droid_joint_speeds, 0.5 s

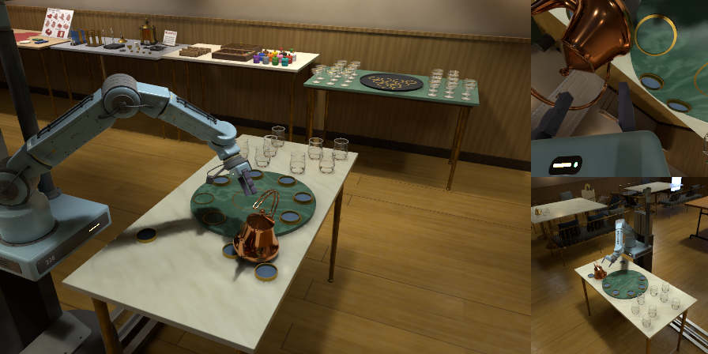R joints -31 50 14 79 -76 58 17, 639 342 156, 55 -22 -81, -56 63 -55, 72. Torso joints 484. Base. Camera 1135 -706 827, -34 82 -47, 92 38 0

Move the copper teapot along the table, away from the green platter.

[-0.21, -0.12, -0.38, 0.43, -0.88, -0.19, 0.72, 0.00, 0.001, 0.000, 0.000, 0.000]
